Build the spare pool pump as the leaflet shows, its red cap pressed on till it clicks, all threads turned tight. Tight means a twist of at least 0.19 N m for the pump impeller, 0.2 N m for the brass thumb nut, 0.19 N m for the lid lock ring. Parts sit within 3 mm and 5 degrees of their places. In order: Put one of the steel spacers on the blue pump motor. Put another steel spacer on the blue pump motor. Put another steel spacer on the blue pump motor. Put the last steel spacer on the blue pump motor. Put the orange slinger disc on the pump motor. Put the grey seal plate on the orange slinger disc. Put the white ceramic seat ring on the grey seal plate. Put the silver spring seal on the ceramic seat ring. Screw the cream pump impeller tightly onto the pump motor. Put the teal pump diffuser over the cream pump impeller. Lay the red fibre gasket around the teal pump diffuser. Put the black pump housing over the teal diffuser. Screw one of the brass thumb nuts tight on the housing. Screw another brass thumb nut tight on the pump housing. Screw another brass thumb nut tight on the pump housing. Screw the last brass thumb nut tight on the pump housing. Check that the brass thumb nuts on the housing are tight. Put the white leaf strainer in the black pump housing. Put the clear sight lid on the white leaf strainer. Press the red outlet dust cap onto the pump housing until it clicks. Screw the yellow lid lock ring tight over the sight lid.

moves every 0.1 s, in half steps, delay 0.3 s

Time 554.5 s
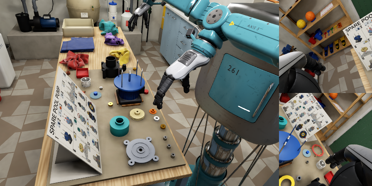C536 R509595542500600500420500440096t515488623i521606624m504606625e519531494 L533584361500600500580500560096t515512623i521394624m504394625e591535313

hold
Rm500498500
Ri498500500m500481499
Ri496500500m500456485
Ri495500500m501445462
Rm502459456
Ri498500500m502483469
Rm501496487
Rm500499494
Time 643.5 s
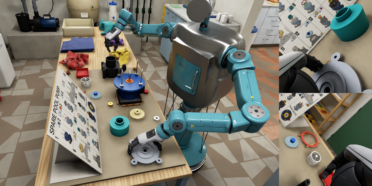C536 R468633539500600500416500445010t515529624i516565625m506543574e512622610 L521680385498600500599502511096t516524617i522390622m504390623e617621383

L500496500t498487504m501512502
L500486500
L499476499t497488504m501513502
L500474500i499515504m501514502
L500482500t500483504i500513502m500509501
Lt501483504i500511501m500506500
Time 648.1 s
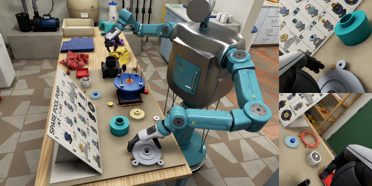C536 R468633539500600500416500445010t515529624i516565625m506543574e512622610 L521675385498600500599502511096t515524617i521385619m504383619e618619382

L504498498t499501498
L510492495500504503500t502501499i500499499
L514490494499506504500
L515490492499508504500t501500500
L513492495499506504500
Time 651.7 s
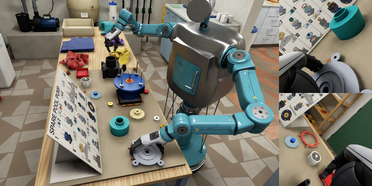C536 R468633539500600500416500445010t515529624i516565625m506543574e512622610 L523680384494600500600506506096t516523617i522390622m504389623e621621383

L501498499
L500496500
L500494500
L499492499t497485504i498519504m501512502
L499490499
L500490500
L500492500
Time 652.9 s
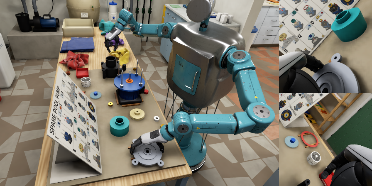C536 R468633539500600500416500445010t515529624i516565625m506543574e512622610 L523678383495600501600505506096t515521618i522391622m504389623e622620382

L500494500
L500490500
L500488500
L500486500t498489503i498520505
L500484500
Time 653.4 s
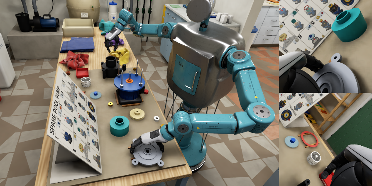C536 R468633539500600500416500445010t515529624i516565625m506543574e512622610 L523677383495600501600505506096t515521619i522391622m504389623e622620382

L500484500
L500486500
L500488500
L500490500
L499492501
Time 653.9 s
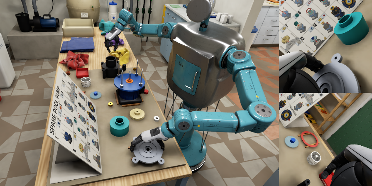C536 R468633539500600500416500445010t515529624i516565625m506543574e512622610 L524673383495600501600505506096t515521618i522391622m504389623e622619382

Lt498489503i497521505m502512502
hold
hold
L500480503
L499460507
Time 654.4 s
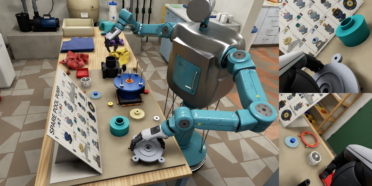C536 R468633539500600500416500445010t515529624i516565625m506543574e512622610 L523672383495600501600505506096t515521618i522391622m504390623e622618382

L494442519500498500500
L490430532500494500500
L485414546500494500500e480466495
L484402553500494500500
L482394557499494499500
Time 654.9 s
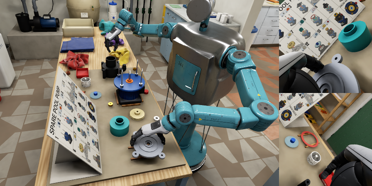C536 R468633539500600500416500445010t515529624i516565625m506543574e512622610 L523662386494600501600505507096t515521618i522392623m504390624e621615381

L483392563500492500500
L482398573500492500500
L482408584500492500500i498521504
L481430600501492499500e430456520
L483452612501492499500e427458526
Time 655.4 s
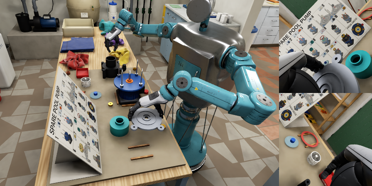C536 R468633539500600500416500445010t515529624i516565625m506543574e512622610 L518636401494600500599506514096t515521618i522392623m504390624e610605381

L486474621500494500500
L488490625500494500500
L487496627500494500500
L488496625500494500500
L489496621500494500500
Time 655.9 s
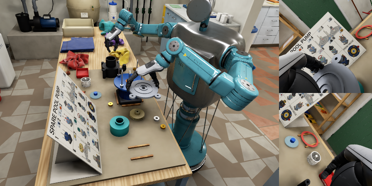C536 R468633539500600500416500445010t515529624i516565625m506543574e512622610 L514622427495600499598505520096t515522618i522393623m504390624e595596387

L490494611500494500500e427474574
L491496595500494500500e440476567
L493496578501496501500e458470557
L495498558e474466546
L497498541500498500500t499489503i497521504m501512501e484472532
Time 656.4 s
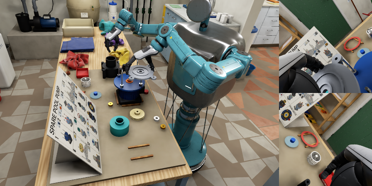C536 R468633539500600500416501445010t515529624i516565625m506543574e512622610 L511621460495600499596505526096t515522618i522393623m504390624e572591404

L499498521
hold
L499498499
hold
L499500501
